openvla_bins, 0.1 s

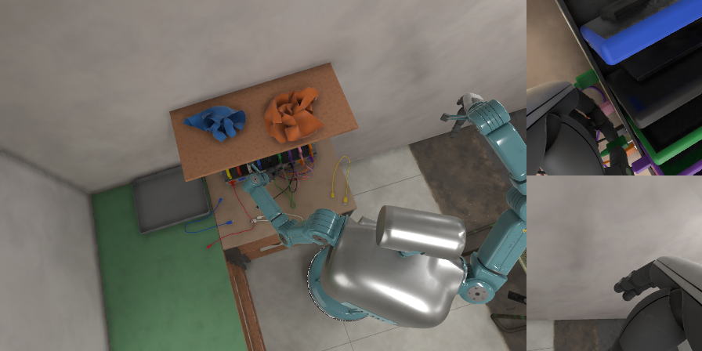R 600 -177 1066, 9 33 94, 38 -88 27, 96, tips 15 -12 123, 21 106 124, 4 106 125. L 99 -50 1666, 82 -55 18, -1 -32 -95, 2, tips 18 -35 106, 19 -57 107, 6 -45 63. Base. Camera 1653, -9 -33 -94

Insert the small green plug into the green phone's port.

128 128 128 128 128 128 255 128 128 128 128 128 128 128 128 128 128 127 128 127 129 128 0 128 128 128 128 128 128 128 128 128 128 128 128
